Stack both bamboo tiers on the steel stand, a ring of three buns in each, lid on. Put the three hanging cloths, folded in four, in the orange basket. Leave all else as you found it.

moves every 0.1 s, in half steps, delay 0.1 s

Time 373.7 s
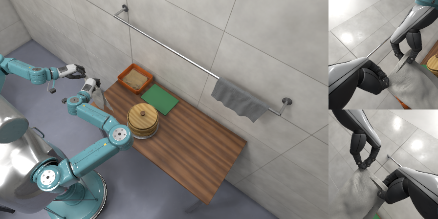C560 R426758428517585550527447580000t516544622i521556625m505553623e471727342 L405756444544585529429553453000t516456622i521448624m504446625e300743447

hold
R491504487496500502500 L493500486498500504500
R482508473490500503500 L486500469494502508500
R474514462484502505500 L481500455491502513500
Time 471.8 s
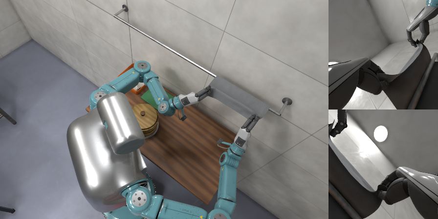C560 R613713362562480576480403491000t516543621i521556624m504555624e566736261 L567712397584486552485587547000t516455621i521445624m504447623e487746448

R498488498 L498488498
R494472494498502502500 L494474494498502502500
R489456491498504504500 L489460491496504502500
R487448489498504504500 L487450489496506504500
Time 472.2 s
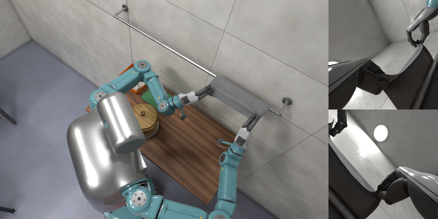C560 R612708361564481575481402492000t516543621i521556624m504555624e566734259 L566708396585487551485587546000t516456621i521445624m504447623e488744448

R489444491498506504500 L489446491498506504500e502460504
R489442491498506504500 L490444493498506502500e502458502
R487444491498504506500 L488444493496506502500e502460500
R487442491498504506500 L488442493496506504500
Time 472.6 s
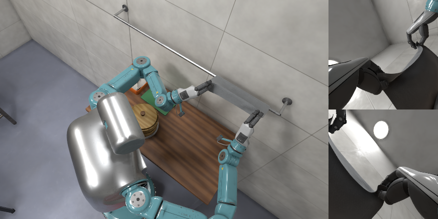C560 R609695358567485572485401494000t516543621i521556624m504555624e564729255 L563695394588491547485588545000t516456621i521445624m504447623e488736448

R488444493498504504500e493466490 L490442493498506504500
R490444495500504504500 L490444495498506502500
R490442495500504504500 L490444497498506502500
R490442495500506504500 L490444497498506502500
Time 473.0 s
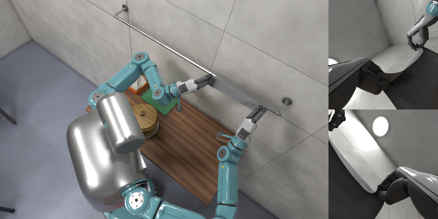C560 R607684357569487571487401495000t516543621i521556624m504555624e563723254 L561684393589493544485588544000t516456621i521445624m504447623e488728448

R490442495500506504500 L488442497498506502500
R490444497500504504500e492464500 L488442497496506502500e490458501
R490442497498502504500 L490442499496506502500
R490442497498502504500 L492442498498506502500
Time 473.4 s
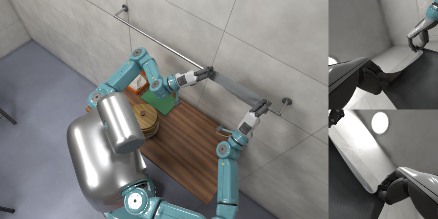C560 R605672356572490569490401495000t516543621i521556624m504555624e562716254 L559672392591496540485589543000t516456621i521445624m504447623e486720448

R492446496498502504500 L492446496498504502500
R494452498498500502500 L494454498498504504500
R496464498498500502500 L496464498
R498474498498500502500 L496472500498502500500
